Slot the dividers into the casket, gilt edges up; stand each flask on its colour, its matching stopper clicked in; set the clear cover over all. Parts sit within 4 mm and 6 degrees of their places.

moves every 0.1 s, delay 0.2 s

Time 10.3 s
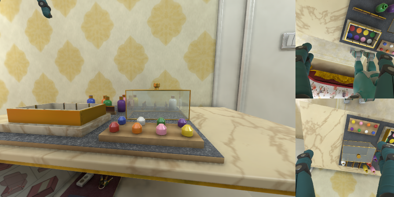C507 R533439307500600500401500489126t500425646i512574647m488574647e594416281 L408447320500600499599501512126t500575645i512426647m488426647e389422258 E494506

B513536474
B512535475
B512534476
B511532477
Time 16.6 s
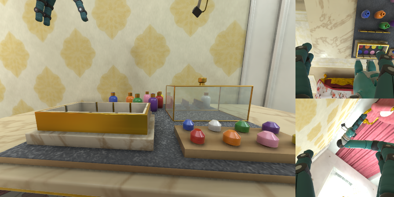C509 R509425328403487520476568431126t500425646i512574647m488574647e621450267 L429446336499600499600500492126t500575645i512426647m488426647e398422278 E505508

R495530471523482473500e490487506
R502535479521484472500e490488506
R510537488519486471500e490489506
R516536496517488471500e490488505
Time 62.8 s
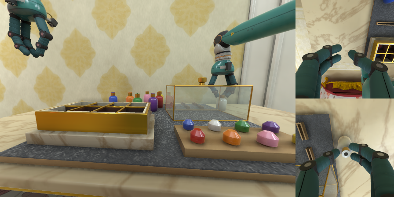C509 R584511363504600500600496493018t500482646i512516647m488519646e599457289 L414476324500600500600500491013t500516646i512486647m488486647e376439264 E505508

Rt500505500i500494500m500496500
Rt500501500i500494500m500500501
Ri500494500
Rt500505498i500497498m500496498
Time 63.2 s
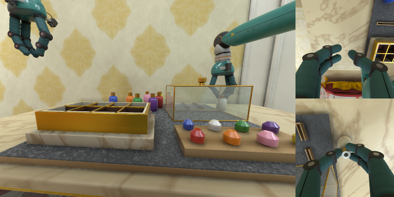C509 R584512362504600500600496493009t500486646i512509647m488516647e599458289 L414476324500600500600500491013t500516646i512486647m488486647e376439264 E505508

Rt500511496i500496497m500491497
R500499500t500508497m500493498
R500493500t500508497i500496498m500493498
R499485499m500491497
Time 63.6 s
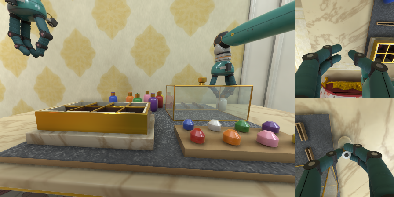C509 R584512362504600500600496493005t500488645i512506646m488516647e599458289 L414476324500600500600500491013t500516646i512486647m488486647e376439264 E505508

R498474499t500509496m500490496
R497463498i500496499
R492456495t500510496m500489496
R488453491t500511495i500495498m500488496e493474496
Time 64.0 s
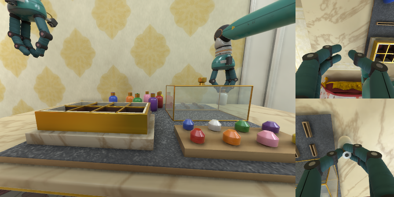C509 R584504362504600500600496493004t500489645i512505645m488516647e598455289 L414476324500600500600500491013t500516646i512486647m488486647e376439264 E505508

R483454487t500512495
R477457483i500495498m500487495
R471464480500500500500m500486495
R467469477i500498499e499478490
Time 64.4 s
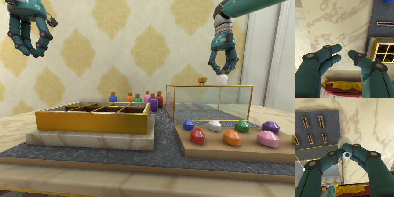C509 R577483358504600500600496493003t500490645i512503645m488516647e596445288 L414476324500600500600500491013t500516646i512486647m488486647e376439264 E505508

R465476474e498475489
R462481472e497477490
R460487471e497484493
R459491471e496489496
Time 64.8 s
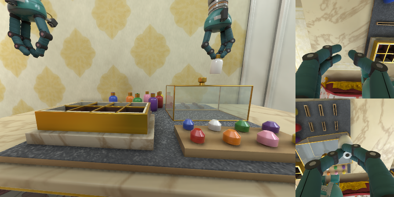C509 R562471347504600501600496493002t500490645i512502645m488516647e595435284 L414476324500600500600500491013t500516646i512486647m488486647e376439264 E505508

R459496471499500500500i500499500m500485494e494492498
R458498471
R459502471
R459504471500501500500
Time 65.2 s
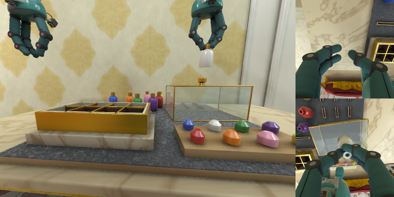C509 R544467334504600500600496493002t500490645i512503645m488516647e593429281 L414476324500600500600500491013t500516646i512486647m488486647e376439264 E505508

R459507471
R460509472500500500500
R460511472e481494504
R459513472e479495505
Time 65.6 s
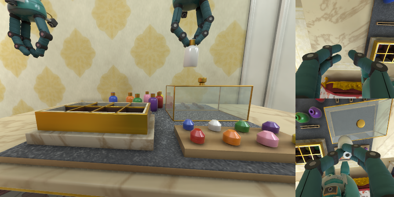C509 R526470321504600500600496493002t500490645i512503645m488516647e588427283 L414476324500600500600500491013t500516646i512486647m488486647e376439264 E505508

R460516472e478501509
R461518473t500511495i500500501m500484493
R463520474500500500500
R464522475
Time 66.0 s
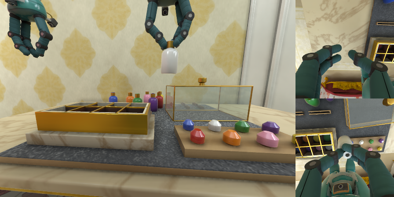C509 R508476308504600500600496493002t500490645i512503645m488516647e579425285 L414476324500600500600500491013t500516646i512486647m488486647e376439264 E505508

R468524478
R475525483
R484521489
R493514495
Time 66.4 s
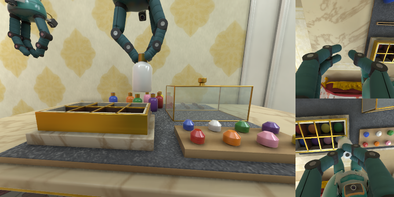C509 R493487297504600500600496493002t500490645i512503646m488516647e567427289 L414476324500600500600500491013t500516646i512486647m488486647e376439264 E505508

R498507498
hold
R500500500
hold
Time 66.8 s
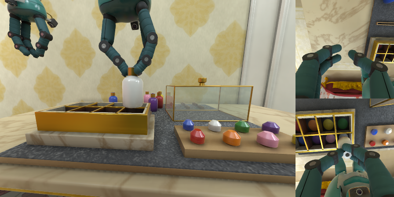C509 R489492295504600500600496493002t500490645i512503646m488516647e562429290 L414476324500600500600500491013t500516646i512486647m488486647e376439264 E505508

hold
hold
R499502501500500498500
R498506502500500497500
R498512502
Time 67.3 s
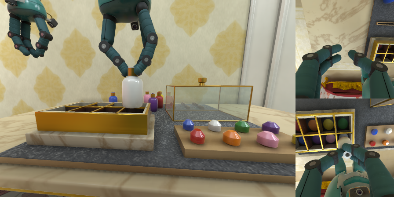C509 R489492295504600500600496493002t500490645i512503646m488516647e562429290 L414476324500600500600500491013t500516646i512486647m488486647e376439264 E505508

R500517501e497504502
R501519500
R500516500
R500513500
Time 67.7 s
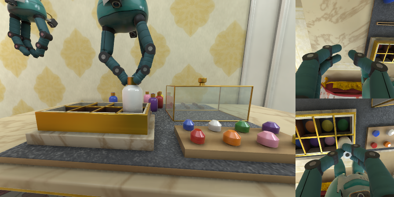C509 R489497295507600499600493493002t500490645i512503646m488516647e560431291 L414476324500600500600500491013t500516646i512486647m488486647e376439264 E505508

R500509500
hold
hold
Rt500508496m500487495
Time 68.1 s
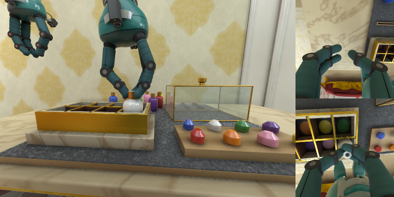C509 R489503295507600500600493493002t500490645i512503646m488516647e560433293 L414476324500600500600500491013t500516646i512486647m488486647e376439264 E505508

Rt500503499m500496499
R500500500t500499500i500501500m500501500
Rt500498500i500503500m500502500
Rt500497500i500504500m500503500
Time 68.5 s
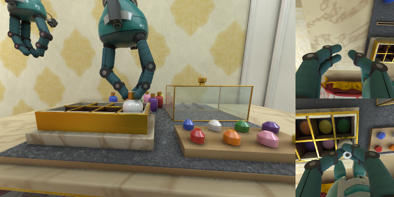C509 R489503295507600500600493493003t500490645i512503646m488517647e560433293 L414476324500600500600500491013t500516646i512486647m488486647e376439264 E505508

R500499500t500496500i500506501m500503500
R500494500t500488500i500522501m500511499
R500488500t500488500i500525500m500512499
R500484501i500516500m500507499
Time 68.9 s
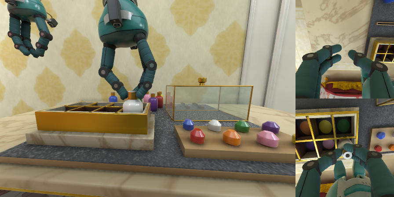C509 R489503295507600499600493493012t500485645i512507646m488521647e560433293 L414476324500600500600500491013t500516646i512486647m488486647e376439264 E505508

R501483505t500495500i500506500m500499500
R504486515m500496500
R507491526i500499500
R509496537m500498500
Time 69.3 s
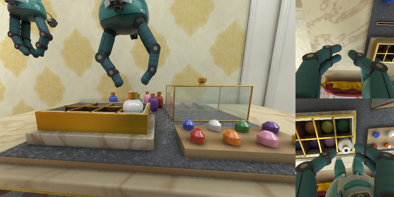C509 R489496297506600500600494493036t500474645i512526646m488528646e560431291 L414476324500600500600500491013t500516646i512486647m488486647e376439264 E505508

R511499545500500501500
R512502548e502510505
R512504549e498509504
R511505548500500501500
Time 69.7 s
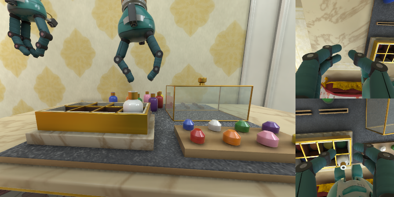C509 R494494315506600499600494493035t500474645i512526646m488526646e563434293 L414476324500600500600500491013t500516646i512486647m488486647e376439264 E505508

R511505547
R511506544501500501500
R509505538
R506504527
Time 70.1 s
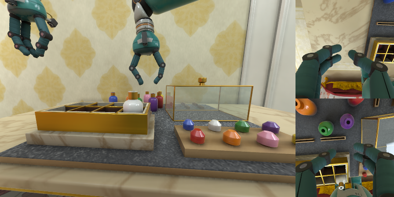C509 R499497336505600499600495493035t500474645i512526646m488526646e560439295 L414476324500600500600500491013t500516646i512486647m488486647e376439264 E505508

R504502516
R502501508
hold
hold
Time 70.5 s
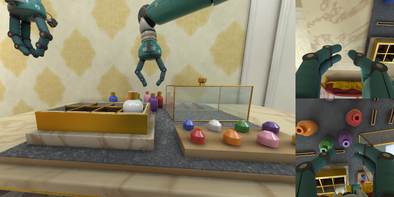C509 R502498346504600500600496493035t500474645i512526646m488526646e556444297 L414476324500600500600500491013t500516646i512486647m488486647e376439264 E505508

hold
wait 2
R499500501
hold
hold
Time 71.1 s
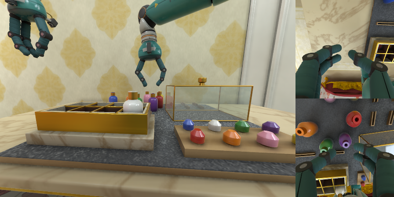C509 R502498347504600500600496493035t500474645i512526646m488526646e556444297 L414476324500600500600500491013t500516646i512486647m488486647e376439264 E505508

hold
R502510500500499501500t500504500i500496500m500496500
R503520501
R503522501t500504500i500496500m500496500
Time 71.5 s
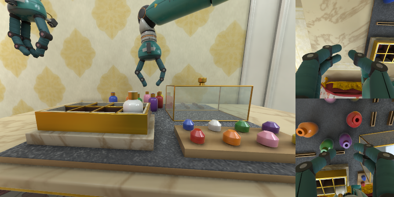C509 R501499347504600500600496493035t500474645i512526646m488526646e555444297 L414476324500600500600500491013t500516646i512486647m488486647e376439264 E505508

R501519500t500504500i500496500m500496500
R500513500t500504500i500496500m500496500
R500507500t500504500i500496500m500496500
R500503500t500504500i500496500m500496500
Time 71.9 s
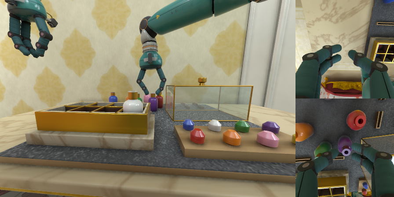C509 R502508347504600500600496494024t500479645i512521646m488521646e558448298 L414476324500600500600500491013t500516646i512486647m488486647e376439264 E505508

Rt500504500i500496500m500496500
Rt500504500i500496500m500496500
Rt500504500i500496500m500495500
Rt500504500i500496500m500495500
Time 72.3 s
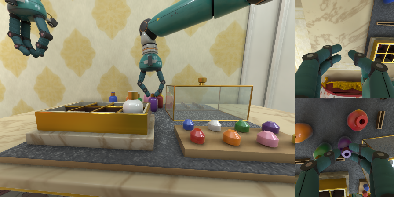C509 R502509347504600500600496493015t500484645i512516646m488516646e558449298 L414476324500600500600500491013t500516646i512486647m488486647e376439264 E505508

Rt500499500i500496500m500501500
Rt500499500i500496500
R500499500i500495500m500501499
R500494500i500495500
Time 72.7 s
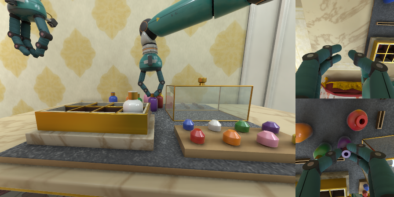C509 R502509347504600500600496493011t500485646i512512646m488515647e558449298 L414476324500600500600500491013t500516646i512486647m488486647e376439264 E505508

R500488500t500502499i500499499m500498499
R499480499t500505498i500498498m500496499
R497475497t500506498i500498498m500495499
R492475489t500506498i500497499m500495499
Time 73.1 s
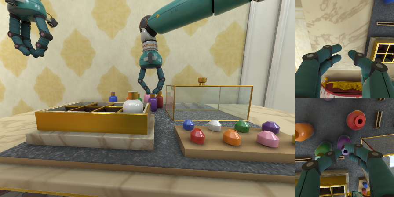C509 R502505347504600500600496493009t500486645i512508646m488515646e558448298 L414476324500600500600500491013t500516646i512486647m488486647e376439264 E505508

R485478479t500500502i500500502m500499501
R478482470t500501502i500499502m500498501e495483494
R473487464t500501502i500498501m500498501e493483493
R472491461t500504500m500496500
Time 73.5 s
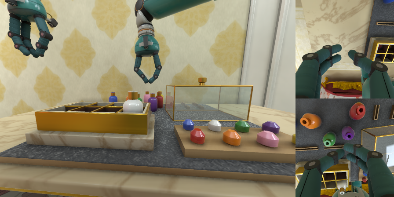C509 R497495340503600500600497493001t500490645i512507646m488511646e556442296 L414476324500600500600500491013t500516646i512486647m488486647e376439264 E505508

R475494465t500504500m500495500
R486497481m500495500
R496500495t500502499i500498499m500499499
Rt500507497i500494498m500496498
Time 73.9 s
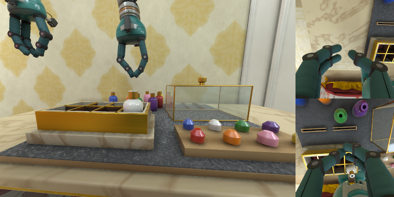C509 R486491325503600500600497494000t500494646i512505646m488507646e553435294 L414475324500600500600500491013t500516646i512486647m488486647e376439265 E505508

R501500501500500500500t500509495i500492497m500495497
R502501503t500502498i500500499m500501499
R505503508t500488501i500513501m500512501
R511505516t500479501i500519500m500519501
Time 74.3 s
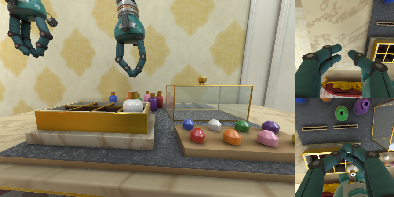C509 R486491325503600500600497494000t500496644i512503646m488505645e553435293 L414475324500600500600500491013t500516646i512486647m488486647e376439264 E505508

R516508523t500480501i500519500m500518501
R519510529i500513500
R521511532
R520510530
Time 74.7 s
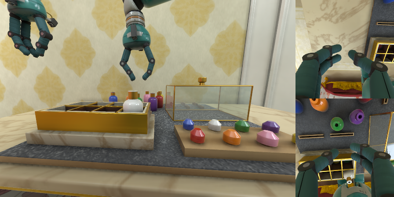C509 R491493333503600500600497493028t500477645i512521646m488522646e554438295 L414475324500600500600500491013t500516646i512486647m488486647e376439264 E505508

R517508526500500500500
R512506518
R507504511
R503502505
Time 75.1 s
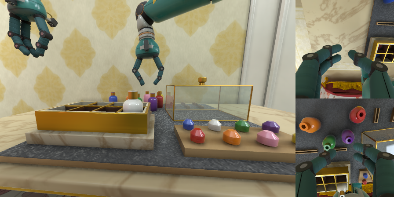C509 R500498345503600500600497493034t500474645i512525646m488525646e555443297 L414475324500600500600500491013t500516646i512486647m488486647e376439264 E505508

hold
hold
R502510500500501499500t500504500i500496500m500497500
R504519500m500496500
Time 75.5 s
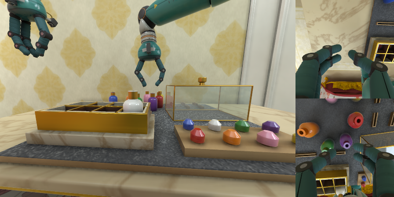C509 R501498347504600500600496493034t500474645i512525646m488525646e555444297 L414475324500600500600500491013t500516646i512486647m488486647e376439264 E505508

R503522500t500504500i500496500m500496500
R501519501t500504500i500496500m500496500
R500513500t500504500i500496500m500496500
R500506500t500504500i500496500m500496500
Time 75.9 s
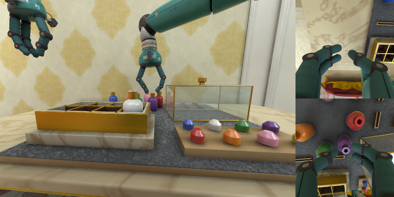C509 R502505347504600500600496493027t500478645i512522646m488522646e556447298 L414475324500600500600500491013t500516646i512486647m488486647e376439264 E505508

R500503500t500504500i500496500m500496500
Rt500504500i500496500m500496500
Rt500504500i500496500m500496500
Rt500504500i500496500m500496500
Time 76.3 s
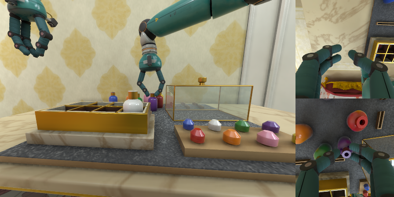C509 R502509348504600500600496493018t500482645i512517646m488518646e557449299 L414475324500600500600500491013t500516646i512486647m488486647e376439264 E505508

Rt500504500i500496500m500496500
Rt500499500i500495500m500501500
Ri500495500
R500499500i500495500
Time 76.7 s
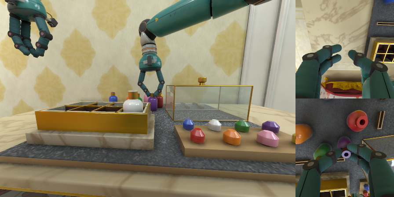C509 R502509348504600500600496493010t500486646i512512646m488515647e557449299 L414475324500600500600500491013t500516646i512486647m488486647e376439265 E505508

R500494500i500495500
R499488499t500502499i500499499m500498499
R497479497t500506498i500497498m500495498
R494471492t500506498
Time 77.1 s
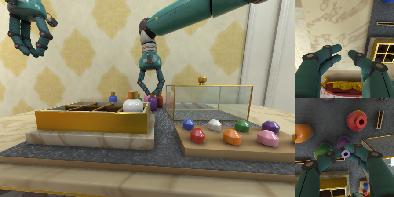C509 R502507347504600500600496493010t500484645i512507647m488516647e557448298 L414475324500600500600500491013t500516646i512486647m488486647e376439264 E505508

R488468484t500506498i500497499m500495499
R483471475t500505498i500497499m500496499
R478478469t500500502i500499502m500499502e495480492
R474484465t500499503i500500502m500499502
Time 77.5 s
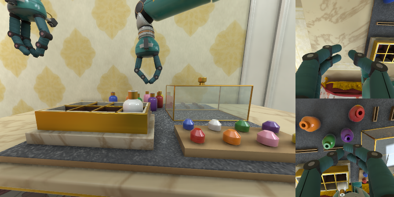C509 R498495342504600500600496493000t500491643i512505645m488511645e555442297 L414475324500600500600500491013t500516646i512486647m488486647e376439264 E505508

R472489462t500500502m500498501
R472494461t500503501m500496500
R480498472t500504500m500495500
R492500489500500500500m500496500
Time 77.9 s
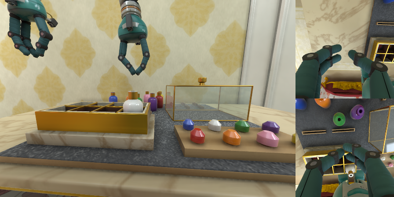C509 R486488326504600500600496493000t500491645i512504647m488509646e552435293 L414476324500600500600500491013t500516646i512486647m488486647e376439264 E505508

Rt500504498i500496498m500498499
R500500500t500508496i500493497m500495497
R500500500t500512494i500490495m500492496
Rt500509496i500493497m500494498
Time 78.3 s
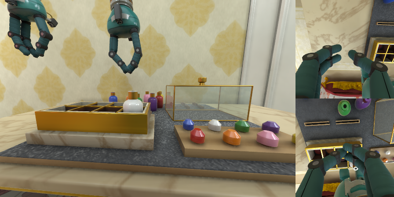C509 R483488321504600500600496493000t500495645i512504646m488505646e550434292 L414476324500600500600500491013t500516646i512486647m488486647e376439264 E505508

R503502504t500502498i500499498m500500499
R507504509t500488501i500512501m500512501
R513507518t500479501i500519500m500520501
R519510526t500479501i500520501m500519501
R524513533t500487501
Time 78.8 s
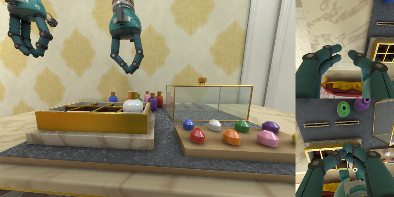C509 R484489323504600500600496493000t500495644i512505646m488506645e551434293 L414476324500600500600500491013t500516646i512486647m488486647e376439264 E505508

R527514536
R525513534t500498500
R522512530500499501500
R516509522
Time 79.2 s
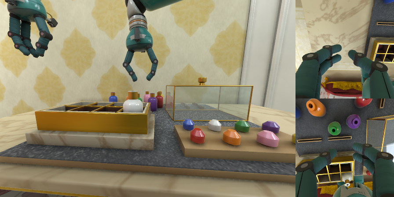C509 R494494336504600500600496493033t500475646i512524647m488525646e555440295 L414476324500600500600500491013t500516646i512486647m488486647e376439264 E505508

R510505514
R505502506
R501501502
hold
